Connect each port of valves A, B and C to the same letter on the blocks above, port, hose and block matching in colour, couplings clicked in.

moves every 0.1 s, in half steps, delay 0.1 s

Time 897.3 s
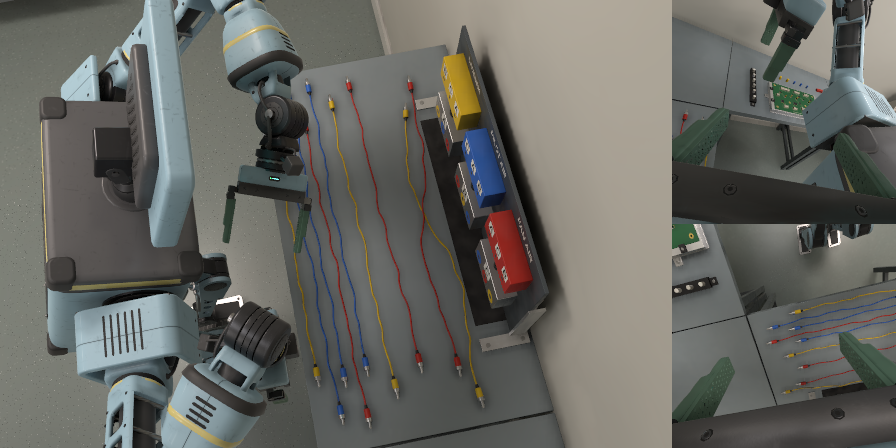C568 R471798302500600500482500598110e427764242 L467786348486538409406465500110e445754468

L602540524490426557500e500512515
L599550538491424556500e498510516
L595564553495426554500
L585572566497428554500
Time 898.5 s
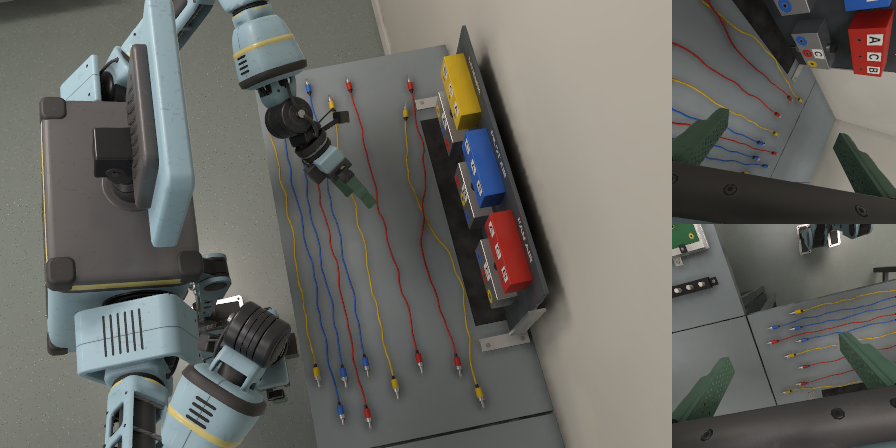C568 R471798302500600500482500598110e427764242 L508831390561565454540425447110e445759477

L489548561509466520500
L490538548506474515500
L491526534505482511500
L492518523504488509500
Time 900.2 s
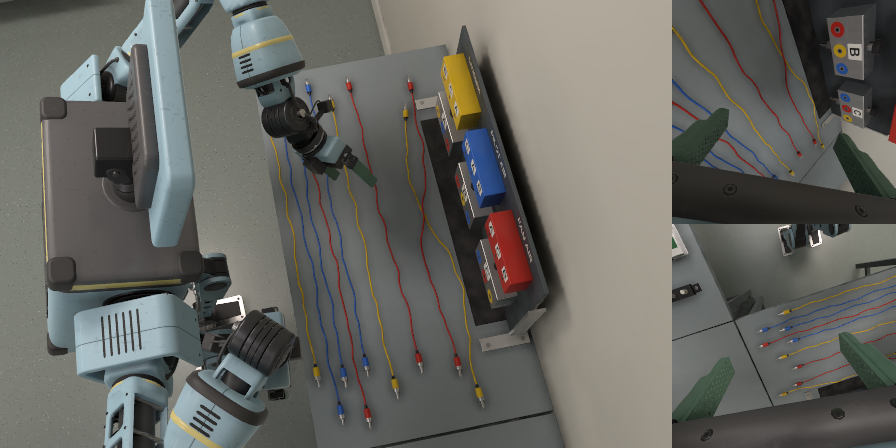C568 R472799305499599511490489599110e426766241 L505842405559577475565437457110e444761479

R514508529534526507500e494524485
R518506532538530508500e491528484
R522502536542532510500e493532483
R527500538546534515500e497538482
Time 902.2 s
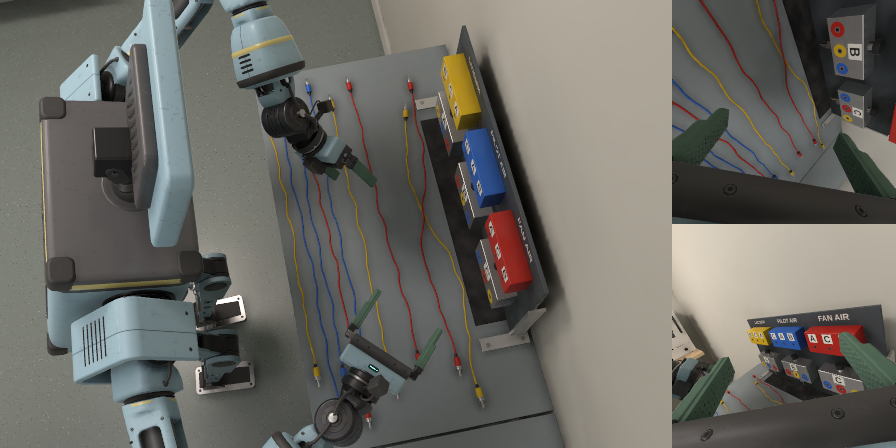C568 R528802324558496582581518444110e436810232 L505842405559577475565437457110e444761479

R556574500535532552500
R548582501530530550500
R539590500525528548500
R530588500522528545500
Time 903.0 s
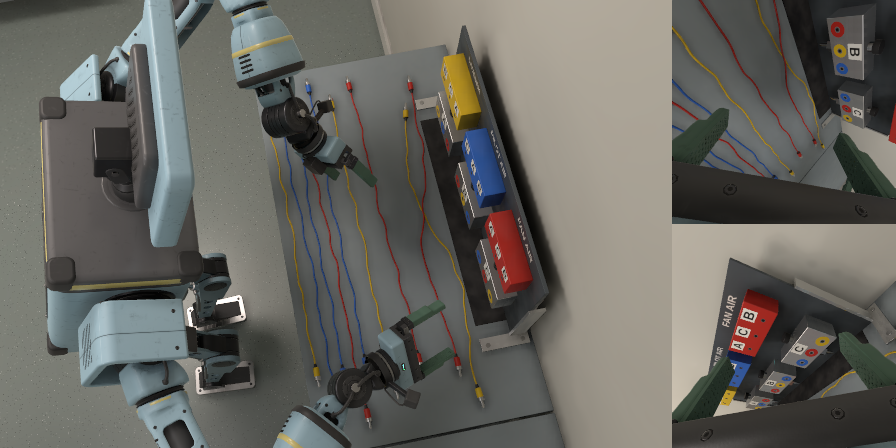C568 R546837324584519551516581443110e450818238 L505842405559577475565437457110e444761479

R502564499507520527500e520506511
R498552496505518522500e518500512
R497544497503514518500e515498509
R497536497502512514500e512500508
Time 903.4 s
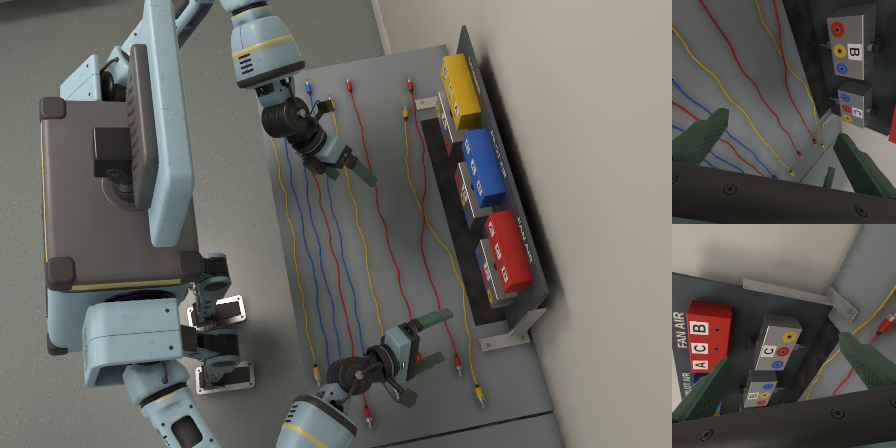C568 R547850324585534540491585447110e455818241 L505842405559577475565437457110e444760479

R497528499500508511500e512500508
R497516499501506506500
R499510498
hold
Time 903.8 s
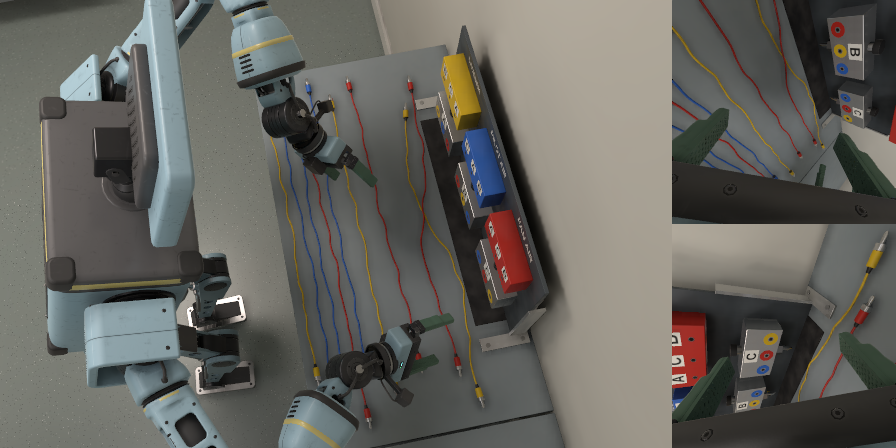C568 R546856324585540534480584449110e457818242 L505842405559577475565437457110e444761479

R500500500498500501500
hold
hold
R492502497495508504460 L497506519508492503460e501506506
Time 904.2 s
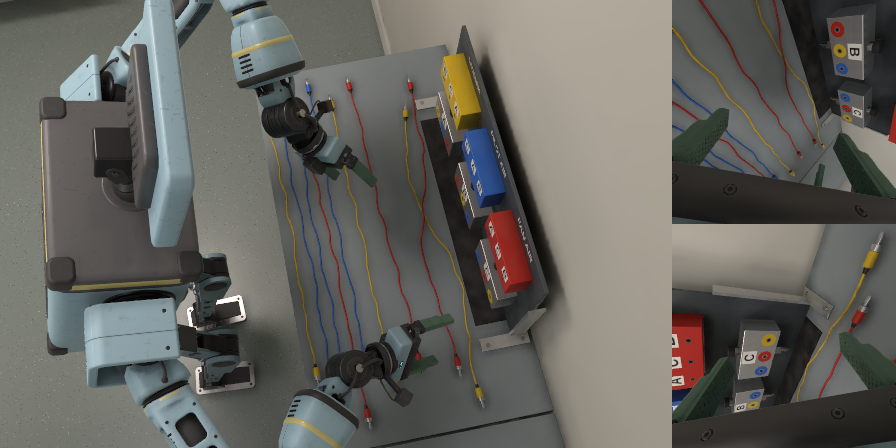C568 R546856323585541533480583449110e457818242 L505842405559577475565437457110e444761479

R482504494489516509460 L492514538514484507460e502512510
R474506496482520514460 L488518553520480511460e506520513
R472506495478522516465 L487518560523476512470e507524517
R469508494478524516500 L484522564525476513500e511530515
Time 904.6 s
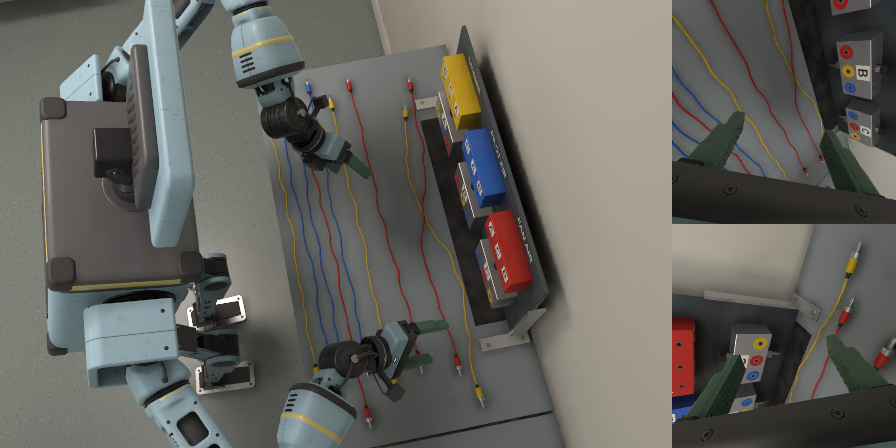C568 R543857323585548522470578445078e459818244 L504844411557581488571444458073e445763481

R469506494478526516500 L483522562525476513500e513530510
R468506492478526516500 L485520561524474511500e511514500
R468506492479526518500 L483520562524474511500
R467506490479526518500 L483520562525476513500
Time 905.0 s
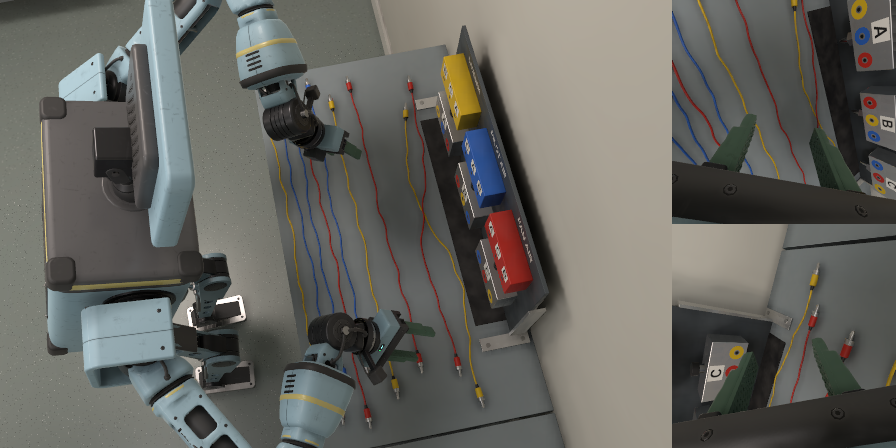C568 R536858321580560498451564441058e467818250 L501849425549586513583458464057e447768483

R467508490477526517500 L483520562525476513500e514512492
R468510492477526517500 L482522560525474513500e518524497
R469512494478526516500 L482522560525474513500
R468516492478526516500 L481524558525476513500
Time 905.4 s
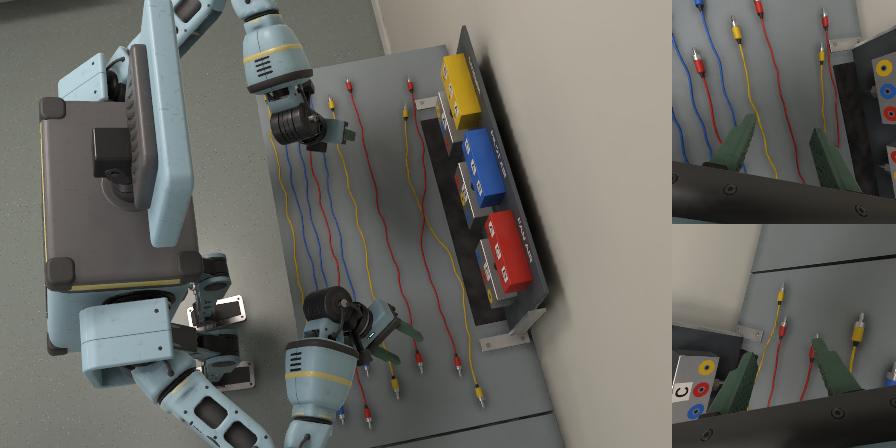C568 R529860319569567473433547443058e475818258 L497853438536585538592472474057e450770481

R470518491478526516500e534494549 L482522555524476511500
R472520495479524518500e537474551 L482528554524476511500e524534496
R476520495478524516500e540448557 L482530554525476513500e523546499
R478524494478526516500e538442562 L483536551523474514500e526540489
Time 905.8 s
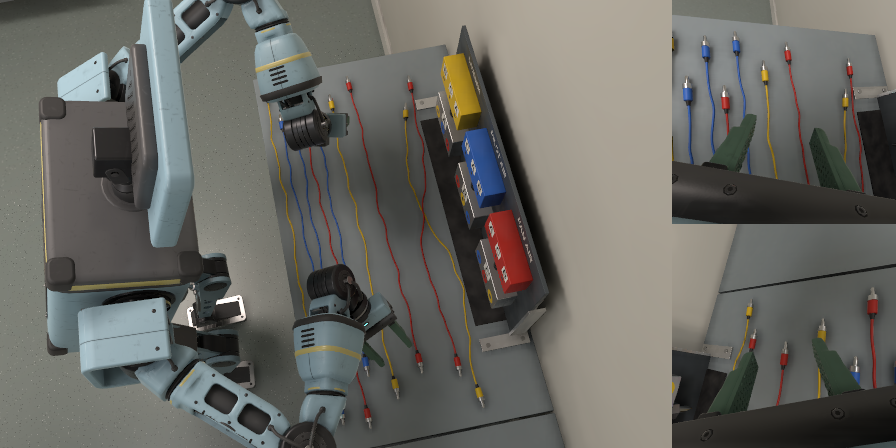C568 R522864318554568451418529451058e483817269 L493858451520579558598484487057e454775479

R480522493478526516500e532448565 L485536546524474511500
R477524492479526518500e527464562 L484540539524476511500
R478524494479526518500e522476562 L483540538524476511500
R483520496482522514500e517484556 L486534534523478512500
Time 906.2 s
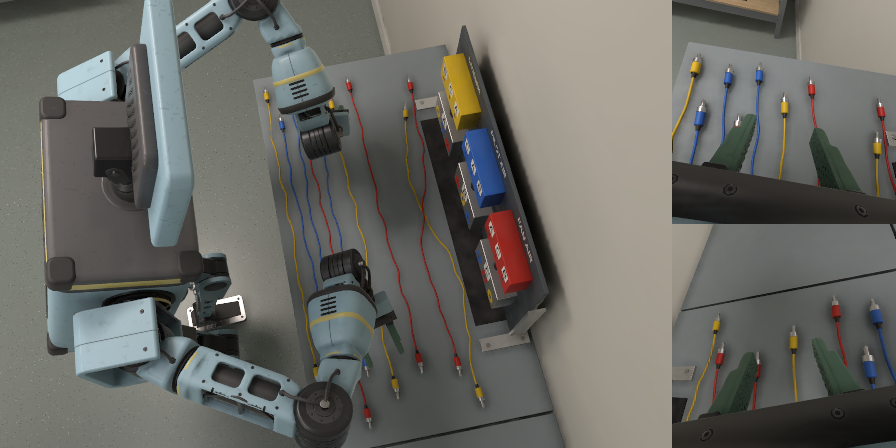C568 R518869316535563431407512464058e490806282 L489866461500568574600494504057e459783475

R486516497485518511500e513490545 L490528528517484510500
R490510498e507498525 L493518514509492505500
L497504503
R500500500500500500500
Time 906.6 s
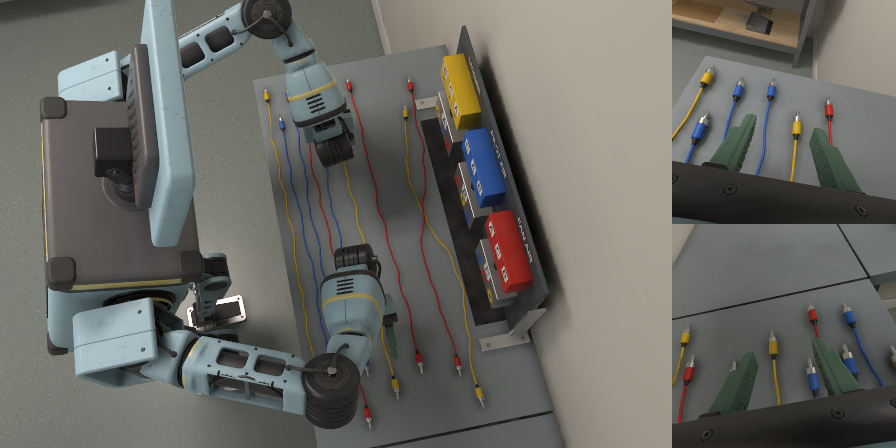C568 R515872315520557421403501476058e493804291 L487873467487558581599500516057e463790472

R500502500 L500500500500500500500
hold
R502502499501500502464 L501502502500500500464
R510516489e501496502 L507514512
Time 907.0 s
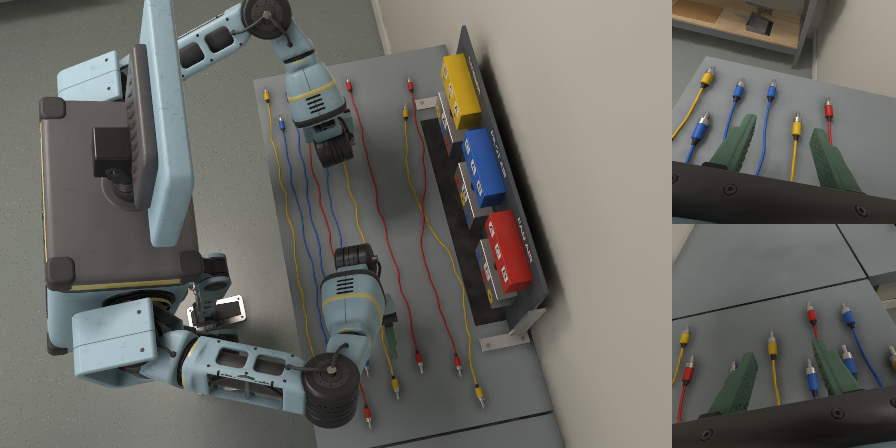C568 R515872315520557420403501476058e493804292 L487872467487557581599500516057e463790472

R522532480e501494508 L515530524
R532544473e501504502 L521542533
R537548469 L524544535e501542513
R528548468 L515544530e496550521
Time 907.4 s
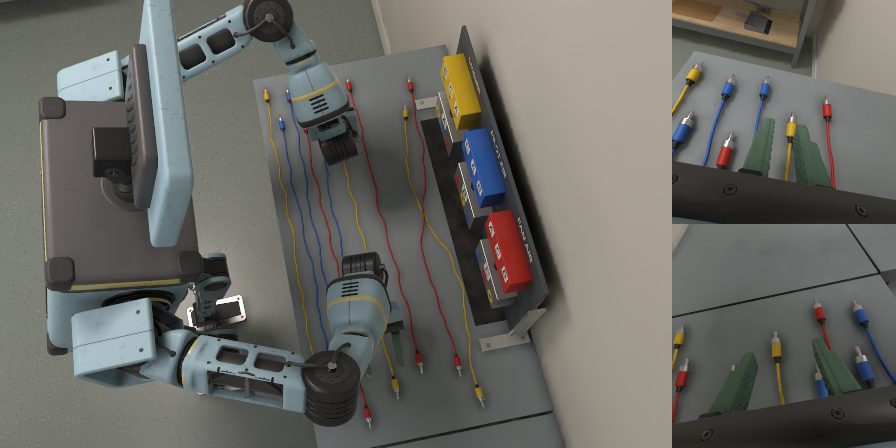C568 R519878312520557421403500476058e493804292 L490878471487557581599499517021e464793472

R519536474500498500500 L509534527500500500500
R512528482 L502528521
R505524487 L497522514
R503512492 L499510507
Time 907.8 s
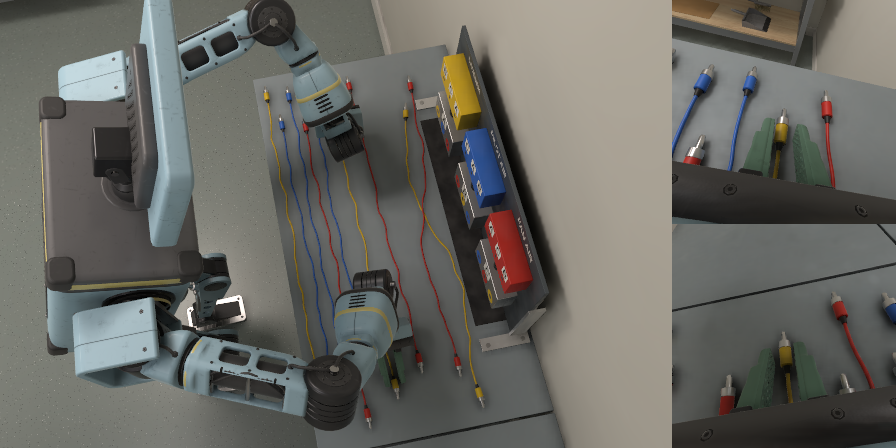C568 R523887306520558421403499475022e493808291 L492886477486557581599500517021e463801476

hold
hold
R499502498500500500478 L499500498500500500479
hold
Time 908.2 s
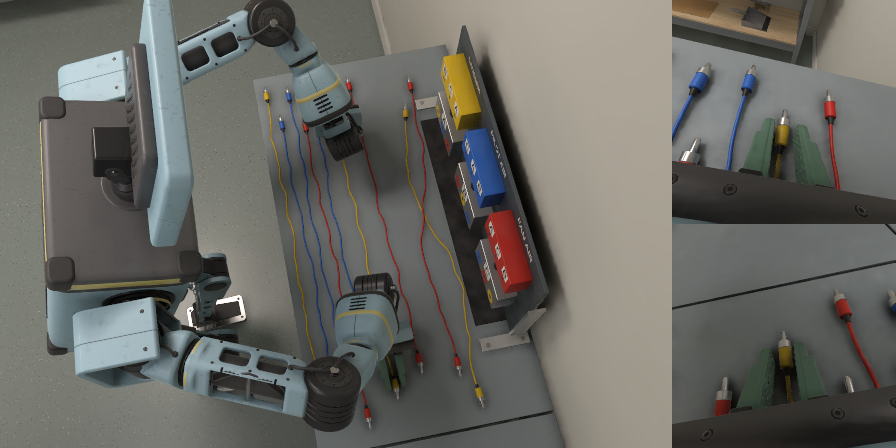C568 R524888305520558421403499475022e493809291 L492887478486557581599500517021e463802476

hold
hold
hold
hold
R502480504500498500500 L503480497500504500500
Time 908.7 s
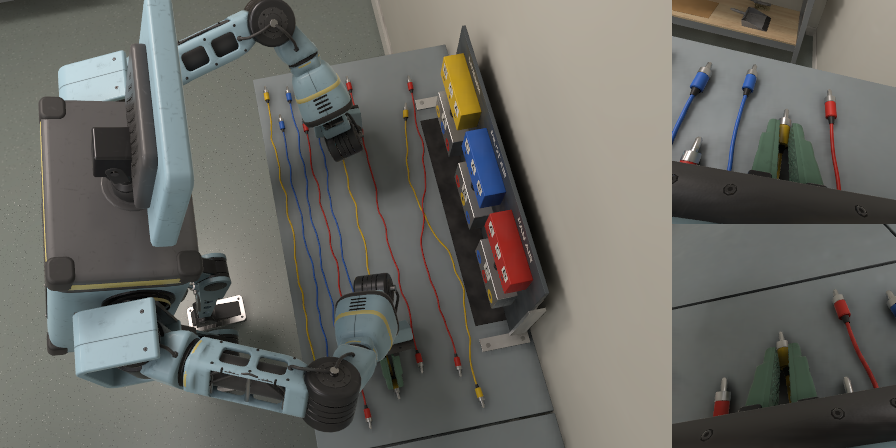C568 R523888305520557421403499476011e493809291 L492887478486557581599500517011e463802476

R503454507500494500500 L506458493500508500500
R506424515502484499500 L509442492500518500500
R511406519500472500500 L511438491499528503500
R516396526500466500500e487422484 L516434491498534501500
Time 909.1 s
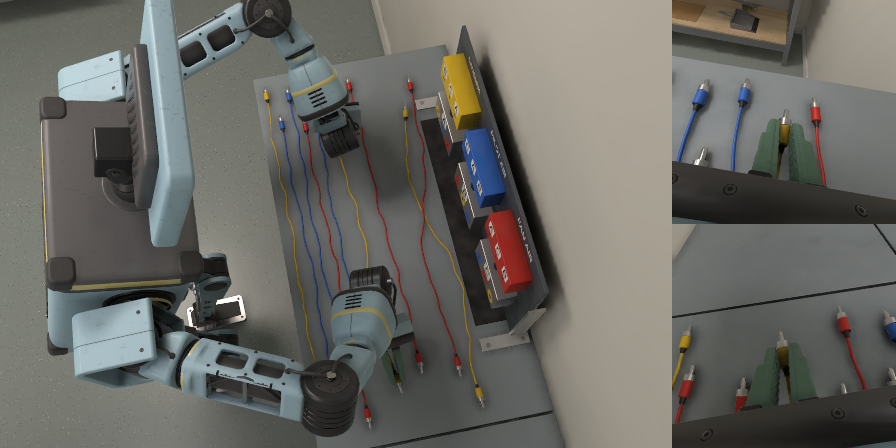C568 R525876307527558423406500467011e492803288 L493878476494557582600500507011e462797477

R519396533500464500500 L518434492500536500500
R523404549500464500500 L520434491500538500500
R528418566500464500500 L521438489500538500500
R531430582500464500500 L524438490500536500500e466464528
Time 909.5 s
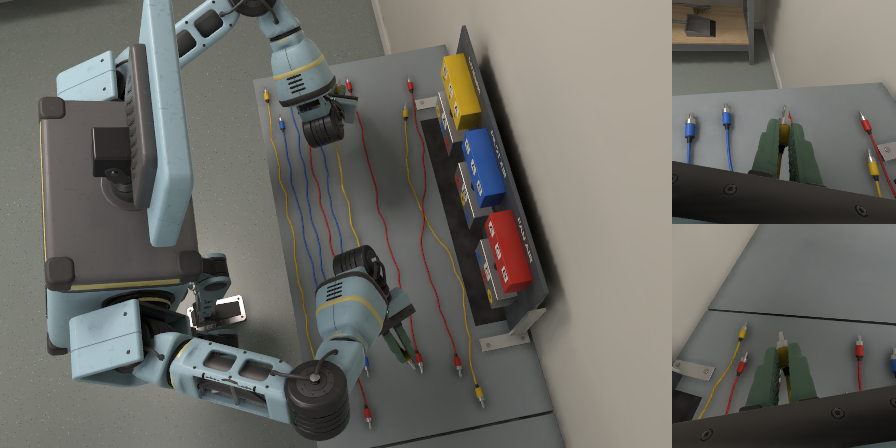C568 R529855316546558433418500443011e489788286 L497863474517558580598501479011e457784481

R529440594500464500500 L528438488500536500500e466472528
R528450601500464500500 L533440486500536500500e466474528
R530456605500464500500 L538440482500536500500e466484532
R529470607501462502500 L540444481498538501500e467492529
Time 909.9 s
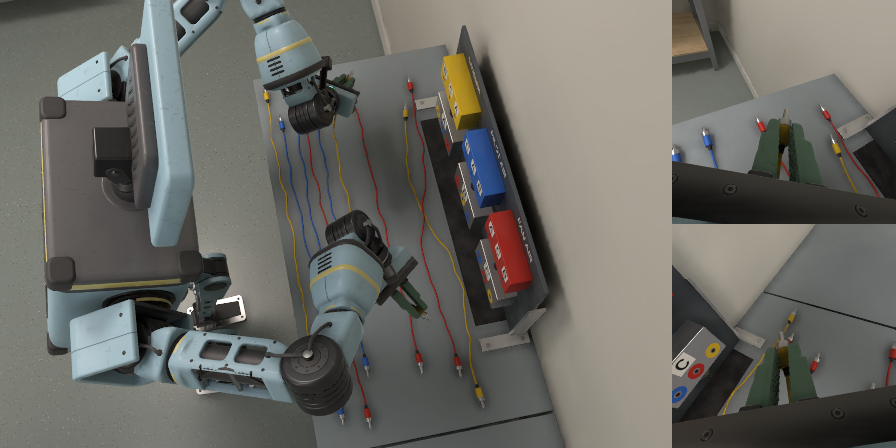C568 R536843337562558448436499423011e489780294 L504850471538558572588501453011e449777486

R526478611500462500500 L541448480500538500500e470500530
R520486613500464500500 L544448477499536498500e472494525
R517496615502464499500 L546450476500536500500e475486517
R512512614502464499500 L548452475500538500500
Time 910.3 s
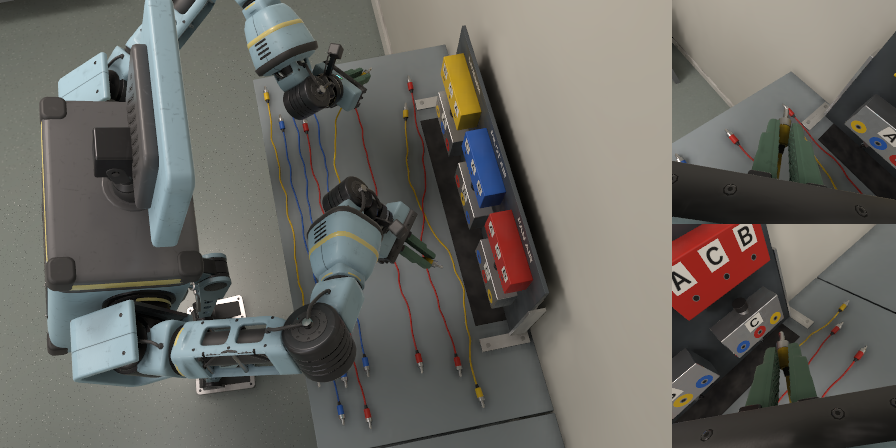C568 R541839361573559466459498409011e490778306 L513839466556559559572501431011e443776492

R510522613500462500500e504516559 L550454474497538499500
R508536610500462500500e504524555 L553462471498538501500
R508546605503464501500e504530550 L556470469500536500500
R513562590503464501500 L560486468499536498500
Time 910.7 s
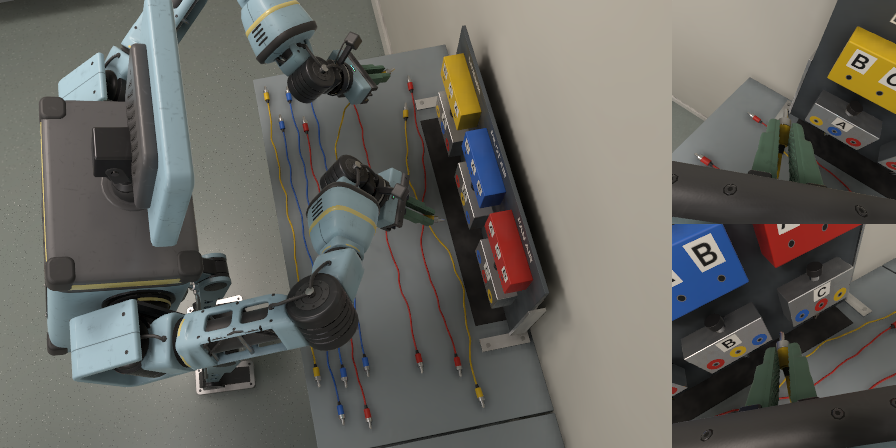C568 R543844385580559488486499401011e491781319 L524829460569559541550501414011e439773495

R520578572500464500500 L561504469498538501500
R529582546500466500500 L563506479498536501500
R534578524500470500500 L561506491499532498500
R538552508502482499500 L552504499499522498500
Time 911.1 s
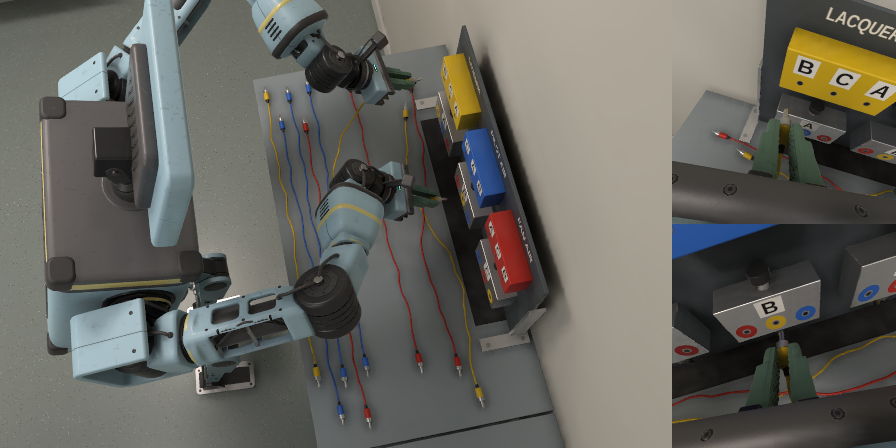C568 R548860399580560508511499401011e493791326 L537829455577560521526501403011e440775495

R536526502503492501500 L539504505500512500500
R522510499 L521500504
R506504499
hold
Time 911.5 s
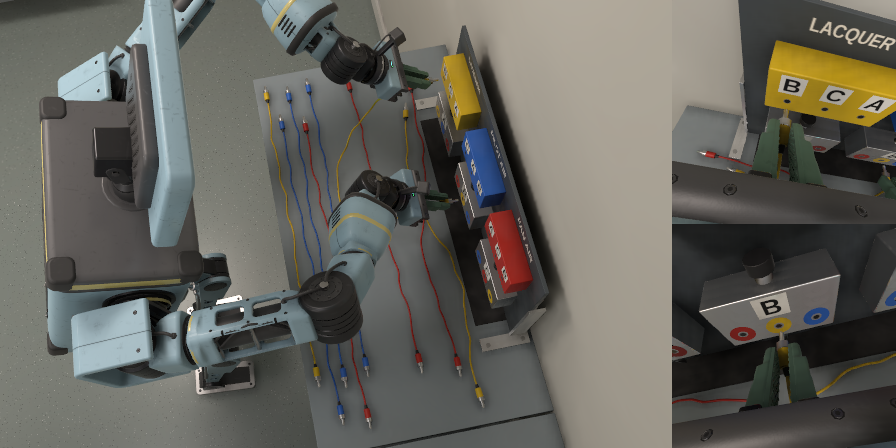C568 R554865400579560514517500402011e494797325 L545830456579559515518501402011e442778494

L500502500
hold
hold
hold
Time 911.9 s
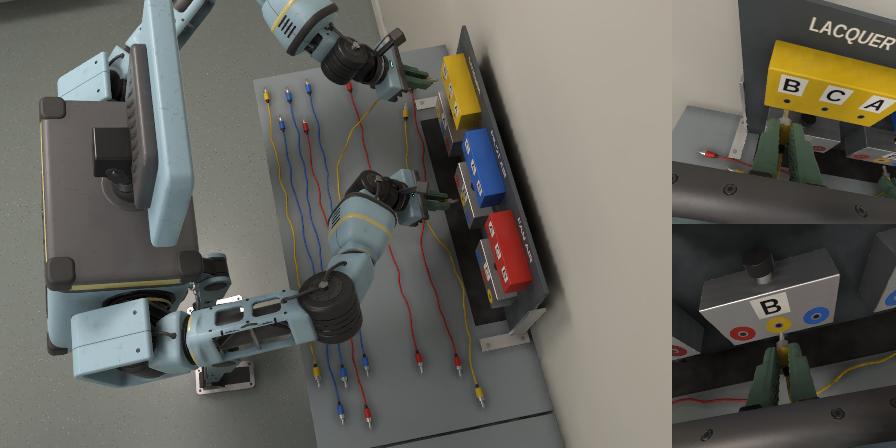C568 R554865400579560514517500402011e494797325 L545830455579559515518501402011e442778494

hold
R505502502499498498500 L505500502
R512502503499496498500 L513502505
R519502505 L519502505e509496490
R524500505 L524500505
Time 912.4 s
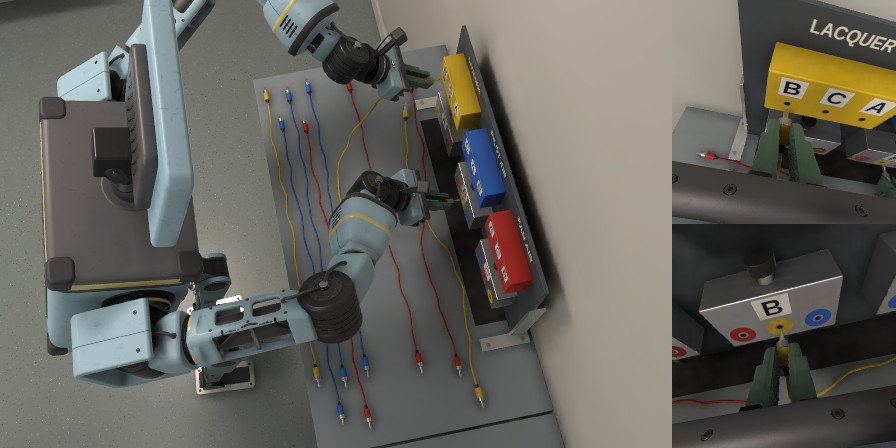C568 R555865401579559515519499402011e494798326 L546830456579559515518501402011e443778494

R528502505 L528498505499500498500
R533500505501500497500 L534500507500500496500
R540502507501500493500 L542502510501500493500
R544502507502500490500e496508517 L543502510501500491500
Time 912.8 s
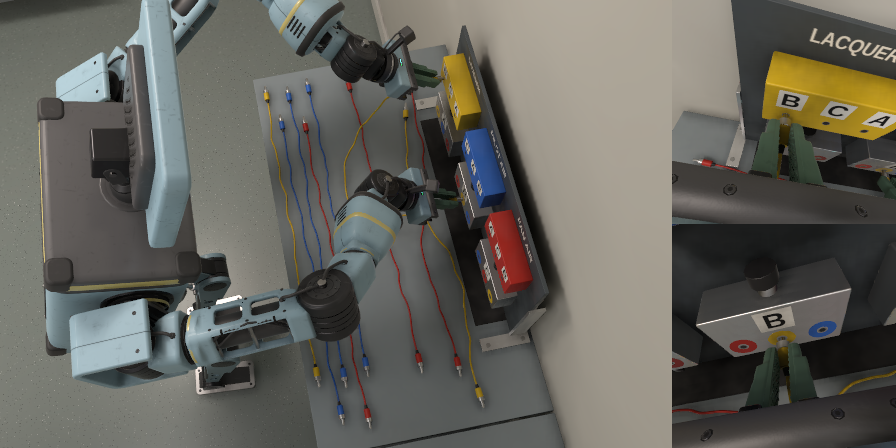C568 R558865401579559515519499402011e493800327 L550830457579559515518501402011e445778491

R545502509e497506514 L546502511
R543502508
L536502508501500493500
R537502506 L534502507
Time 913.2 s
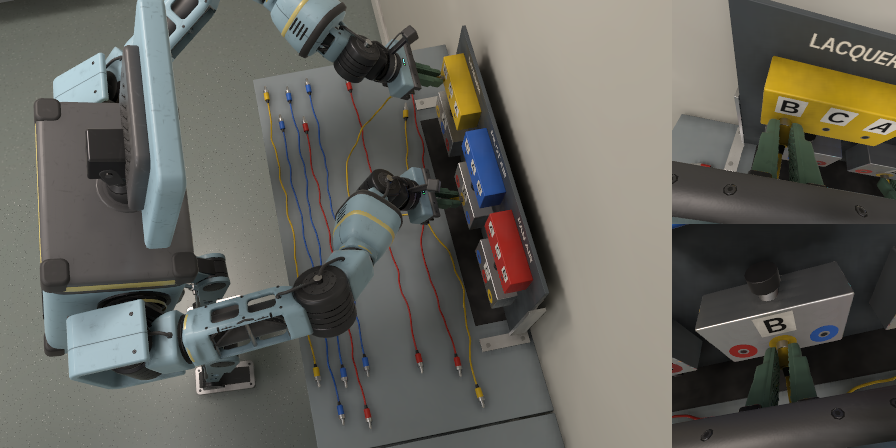C568 R560866402580558514518499402011e493800329 L551830457580559515518500402011e446779490

R518500501502498499500 L515500504501500497500
R499500498501498502500 L496500502500500500500
R495500498501500502500 L493500499498500501500
hold
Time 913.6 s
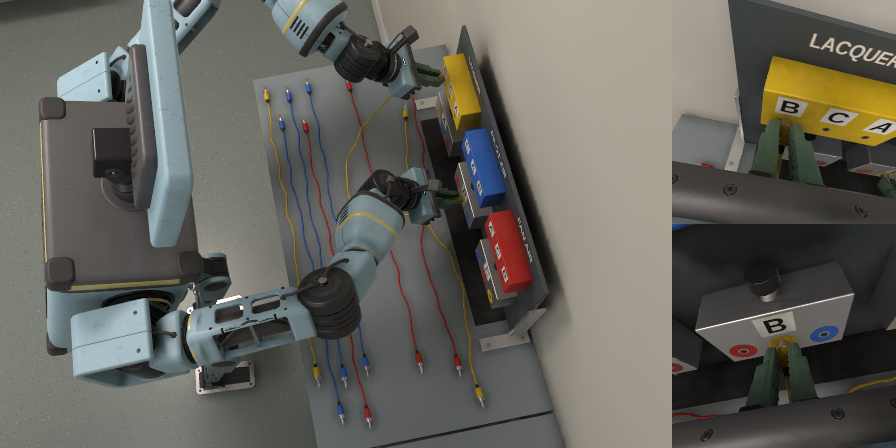C568 R560865402579559515519500402011e494799327 L551830457579559515518500402011e445778491

L496500500
L496500500501500502500
hold
hold
R495500498498500501510 L493500499500500500510
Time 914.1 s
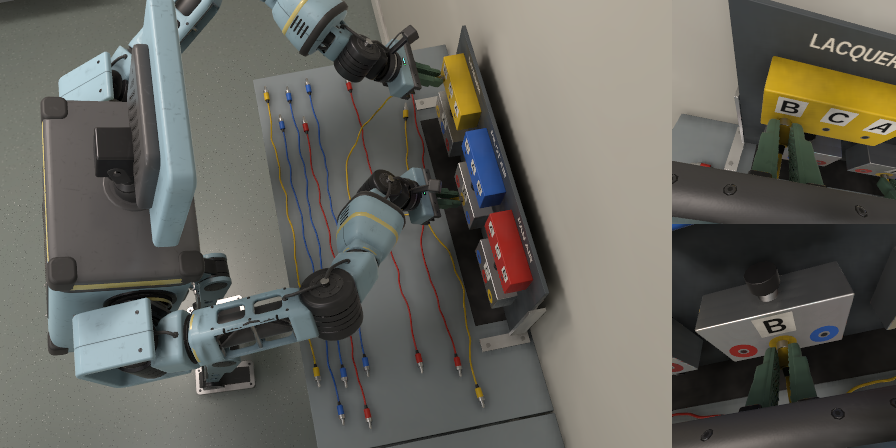C568 R560865402579559515519500402011e494799327 L551830457579559515518500402011e445778492

hold
hold
hold
R497498499 L498498501
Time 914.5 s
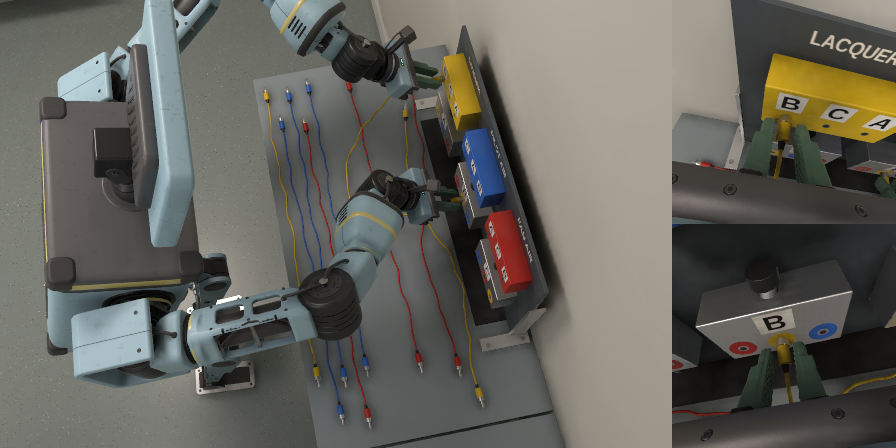C568 R559865401579559515519499402021e493799327 L550830457580559515518500402021e445778492

R481486495 L483488496
R457470490 L465474493500498500500
R432460479 L447466494500490500500e475470507
R420462467500502500500 L440466497500480500500
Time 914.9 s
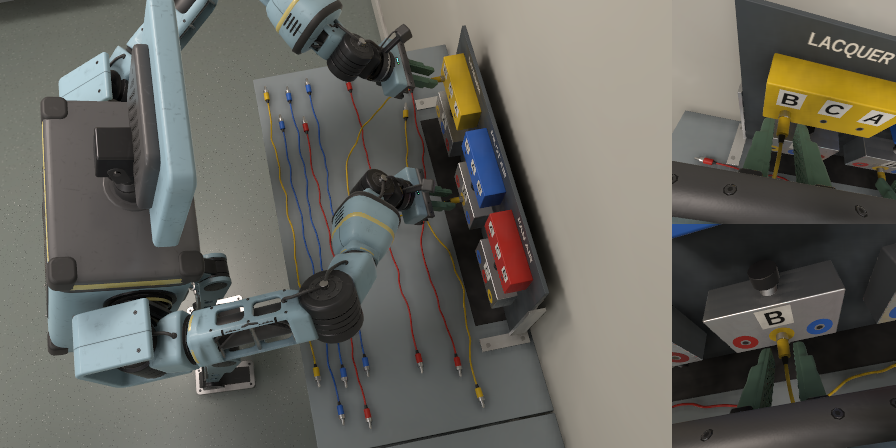C568 R554862400579559515519499402021e494796325 L546828456579559515518500402021e442777493

R433474450500512500500e496462465 L438476503501472502500
R452490438500522500500e496476476 L440488506501468502500e492490501
R472500434500532500500e498488486 L443504514500466500500e502510504
R485506435500536500500 L446520521500464500500e506516504
